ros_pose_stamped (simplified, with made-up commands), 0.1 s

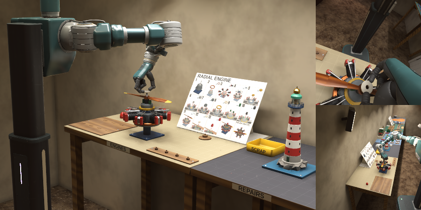R 467 -197 1009, 9 -19 -98, -86 47 -17, 12, tips 18 28 107, 18 64 108, 6 45 63, -10 42 56, -22 41 51. Base. Camera -1374 -1299 1433, 85 48 -22, 49 -87 0
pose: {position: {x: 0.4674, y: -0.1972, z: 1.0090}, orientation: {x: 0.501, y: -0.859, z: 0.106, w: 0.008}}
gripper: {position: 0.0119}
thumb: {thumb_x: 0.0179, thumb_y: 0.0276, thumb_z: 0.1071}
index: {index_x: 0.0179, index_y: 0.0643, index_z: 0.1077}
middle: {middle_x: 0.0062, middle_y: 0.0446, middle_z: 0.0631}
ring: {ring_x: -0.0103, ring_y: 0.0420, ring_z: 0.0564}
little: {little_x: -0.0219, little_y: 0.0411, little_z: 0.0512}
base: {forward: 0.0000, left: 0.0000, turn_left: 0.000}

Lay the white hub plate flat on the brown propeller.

pose: {position: {x: 0.4670, y: -0.1976, z: 1.0084}, orientation: {x: 0.533, y: -0.841, z: 0.093, w: -0.022}}
gripper: {position: 0.0000}
thumb: {thumb_x: 0.0179, thumb_y: 0.0310, thumb_z: 0.1043}
index: {index_x: 0.0187, index_y: 0.0593, index_z: 0.1062}
middle: {middle_x: 0.0063, middle_y: 0.0446, middle_z: 0.0631}
ring: {ring_x: -0.0105, ring_y: 0.0422, ring_z: 0.0562}
little: {little_x: -0.0212, little_y: 0.0403, little_z: 0.0518}
